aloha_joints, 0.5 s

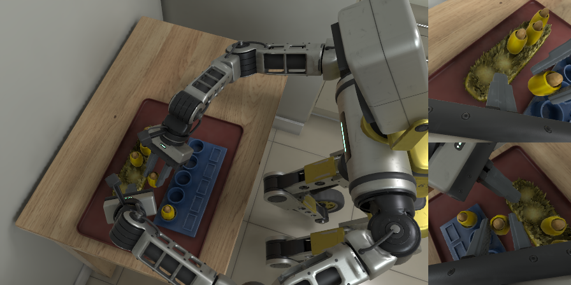R joints 72 15 -61 87 -118 75 12, 545 51 852, 38 47 -79, 78 -62 0, 30. L joints 73 29 -64 65 -78 66 -49, 602 74 823, 18 -70 -69, -97 -25 0, 0. Torso joints 241. Base. Camera 398 430 1725, 0 -48 -88, -100 -3 2
[1.282, 0.508, -1.119, 1.141, -1.353, 1.160, -0.849, 0.00, 1.263, 0.259, -1.069, 1.521, -2.053, 1.317, 0.207, 0.28, 0.241, 0.000, 0.000, 0.000]

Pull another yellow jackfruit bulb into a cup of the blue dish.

[1.280, 0.506, -1.122, 1.137, -1.356, 1.161, -0.849, 0.00, 1.223, 0.250, -1.124, 1.729, -2.186, 1.381, 0.496, 0.19, 0.241, 0.000, 0.000, 0.000]
